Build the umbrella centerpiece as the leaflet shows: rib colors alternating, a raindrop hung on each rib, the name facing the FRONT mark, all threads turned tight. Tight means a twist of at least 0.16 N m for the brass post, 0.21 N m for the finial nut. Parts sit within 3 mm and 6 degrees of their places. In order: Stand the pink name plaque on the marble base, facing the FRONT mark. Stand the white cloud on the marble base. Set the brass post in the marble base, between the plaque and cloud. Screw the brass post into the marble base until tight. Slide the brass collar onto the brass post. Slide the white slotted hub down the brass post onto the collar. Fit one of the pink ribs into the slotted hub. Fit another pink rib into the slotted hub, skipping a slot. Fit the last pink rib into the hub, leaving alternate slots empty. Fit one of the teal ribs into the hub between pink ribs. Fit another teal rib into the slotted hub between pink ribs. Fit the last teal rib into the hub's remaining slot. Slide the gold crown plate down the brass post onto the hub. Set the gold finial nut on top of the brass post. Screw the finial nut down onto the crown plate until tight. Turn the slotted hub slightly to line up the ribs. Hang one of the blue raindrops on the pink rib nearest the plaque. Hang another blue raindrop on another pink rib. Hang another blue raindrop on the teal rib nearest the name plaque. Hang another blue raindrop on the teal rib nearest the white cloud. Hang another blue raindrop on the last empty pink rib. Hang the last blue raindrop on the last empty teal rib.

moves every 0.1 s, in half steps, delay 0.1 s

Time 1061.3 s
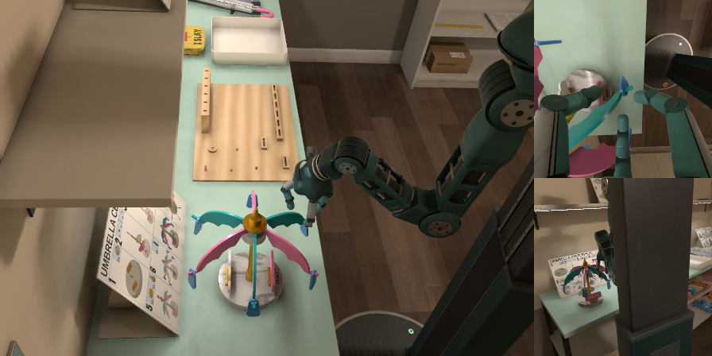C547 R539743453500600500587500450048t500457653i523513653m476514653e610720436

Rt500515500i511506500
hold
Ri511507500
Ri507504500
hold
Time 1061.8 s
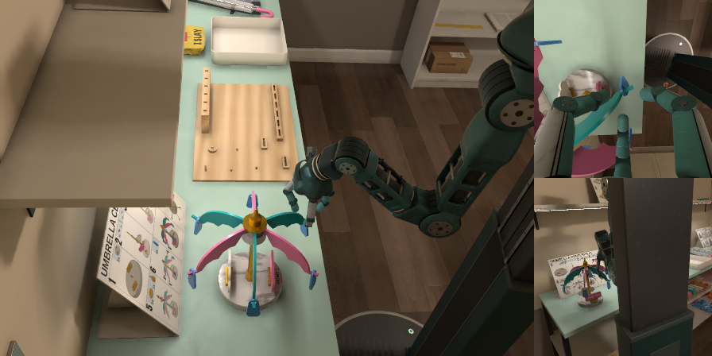C547 R539743453499600500587500450046t500471653i533519653m476514653e610720436

hold
hold
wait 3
R498506501500498500500
R496510501
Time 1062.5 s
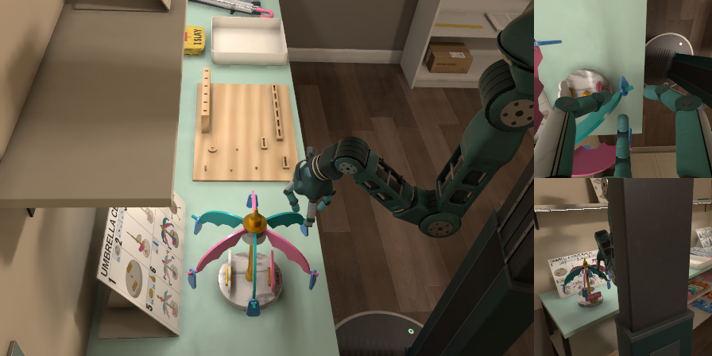C547 R539743453499600500587500450048t500472653i537521653m476514653e610720436

R494512502499496498500
R494512502
R496512501
R500514500
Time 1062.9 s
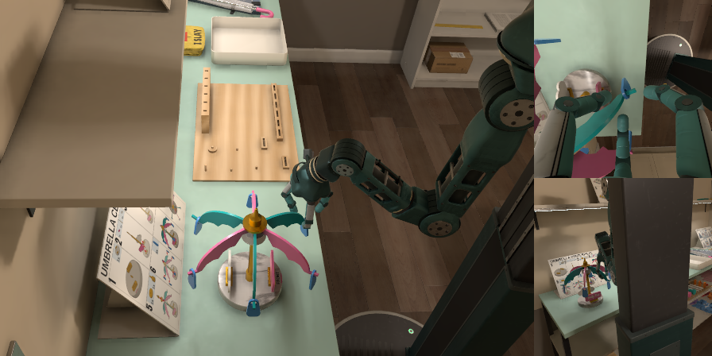C547 R538745453500600500588499452048t500472653i537521653m476514653e610720436

R500524500
R502534499
R502538499
R500538500
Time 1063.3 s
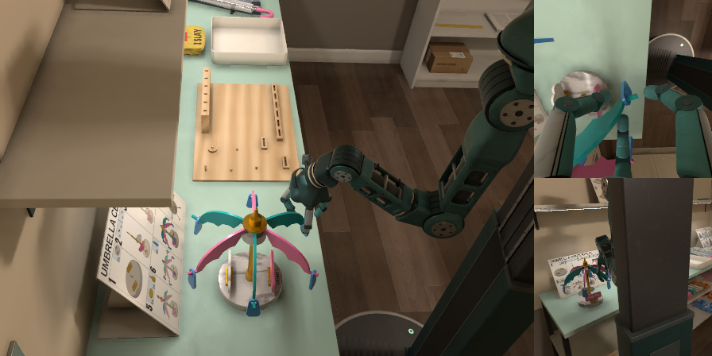C547 R538751453501600500588499452048t500472653i537521653m476514653e612720436

R500530500
R500522500
R500512500
hold
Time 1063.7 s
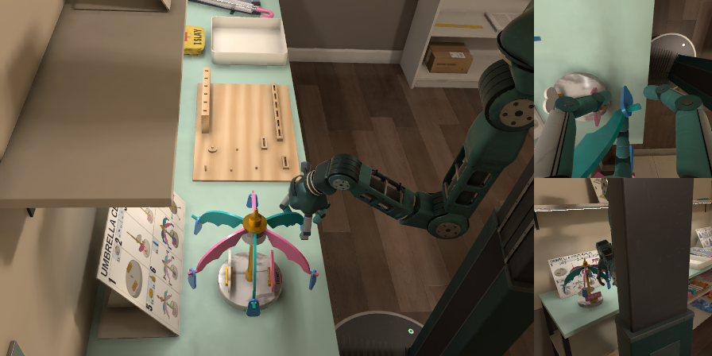C547 R538757453500600500588499452048t500472653i537521653m476514653e615720436

hold
hold
Rt500514500m508495501
hold
Rt500513500m509495501
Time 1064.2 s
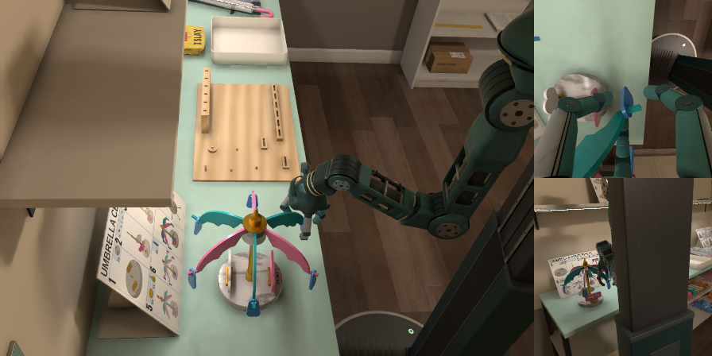C547 R538757453500600500588500452042t500479653i537521653m479512654e615720436

Rm509495499
hold
hold
Rm502499499
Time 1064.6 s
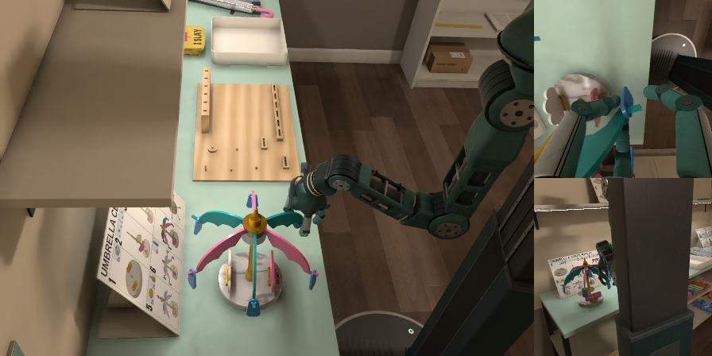C547 R538757453500600500588500452028t500487653i537521653m489507653e615720436

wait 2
R503500503
R504500505
R506500505
R505498503
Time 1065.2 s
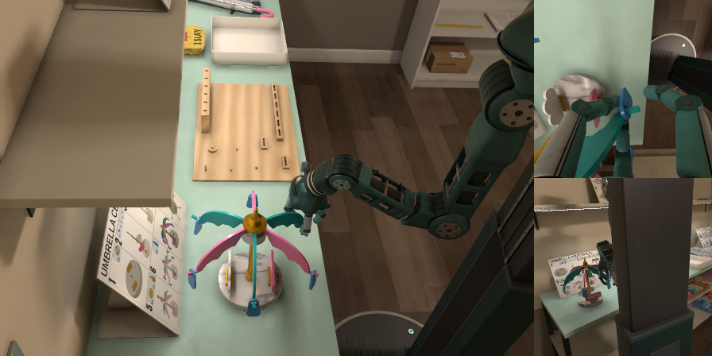C547 R538757454500600500588500452027t500488653i537521653m490506653e615720436

hold
hold
hold
R502500501
R505500503
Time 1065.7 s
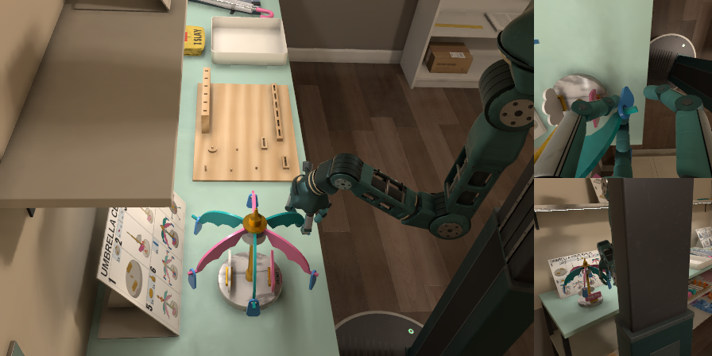C547 R539756454500600500588500452027t500488653i537521653m490506653e616720436

R506498505
R506498505
hold
hold
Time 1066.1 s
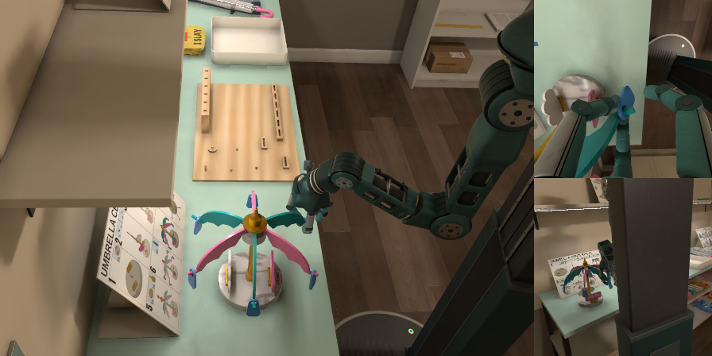C547 R540756455500600500588500452027t500488653i537521653m490506653e616720435

hold
hold
R499500498
R498500499
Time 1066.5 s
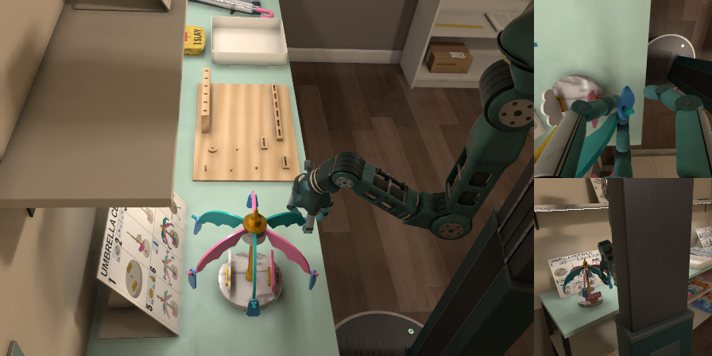C547 R540756455500600500588500452027t500488653i537521653m490506653e617720435

R498500499
R498500499
R497500497
R495500497
